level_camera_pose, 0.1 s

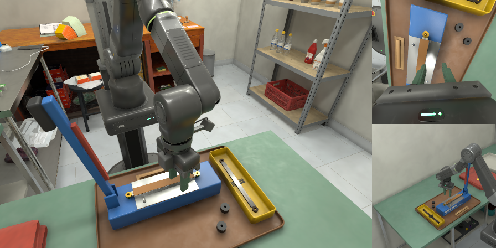R -23 450 362, 0 100 0, 62 0 -78, 40. Base. Camera 573, 0 59 80, 100 1 0
R494612340500600500562500422040 B500500500

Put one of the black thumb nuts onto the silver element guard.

R506613333500600500584500446040
